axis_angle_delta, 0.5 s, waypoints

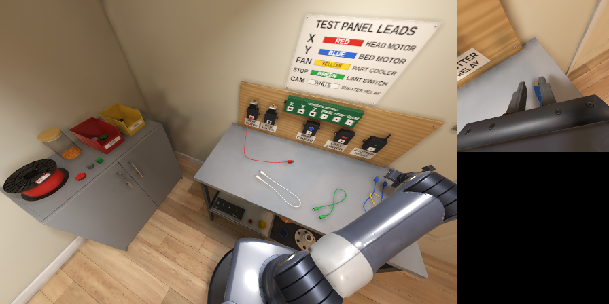R 622 -541 862, 61 -32 -72, -47 -88 -1, 26. Base. Camera 17 171 1537, 64 16 -75, 25 -97 0

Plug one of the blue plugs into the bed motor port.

position: -0.6 -0.3 -4.4; rotation: 0.06 0.20 -0.98 0.8
base: 0.0 0.0 0.0
